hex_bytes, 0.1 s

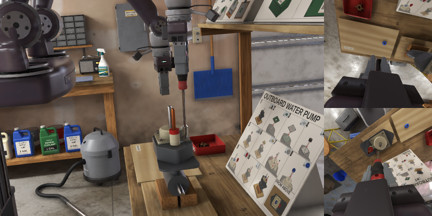R 44 134 995, -1 100 -1, 20 1 98, 32. L -9 249 1306, 1 100 0, 14 0 -99, 19. Base. Camera 533, -2 23 97, 100 7 0

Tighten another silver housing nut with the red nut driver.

7E67FA80C800800800FF6800800800800800800CC5800800800
